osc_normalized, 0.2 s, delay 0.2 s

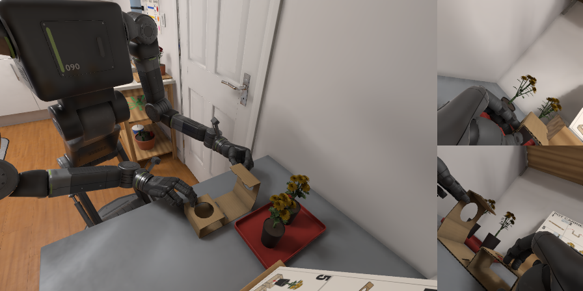R 460 40 818, 75 23 -62, 59 18 78, 36, tips 15 21 124, 24 72 125, 5 72 125, -10 41 66, -21 39 60. L 522 223 884, 65 -75 -8, -76 -64 -14, 2, tips 18 -36 125, 22 -53 126, 6 -52 124, -10 -43 56, -22 -42 51. Base. Camera 775 -229 1339, -51 64 -58, 75 66 6

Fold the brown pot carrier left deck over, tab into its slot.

[0.000, 0.000, 0.000, 0.000, 0.000, 0.000, 0.57, 0.000, 0.000, 0.000, 0.000, 0.000, 0.000, 0.008, 0.001, 0.000, 0.000, 0.000, 0.000, 0.000, 0.000, 0.000, -0.009, -0.049, -0.010, 0.174, -0.040, -0.010, 1.00, -0.011, -0.002, -0.001, 0.000, 0.000, 0.000, 0.000, 0.000, 0.000, 0.000, 0.000, 0.000, 0.000, 0.000, 0.000, 0.000, 0.000, 0.000]
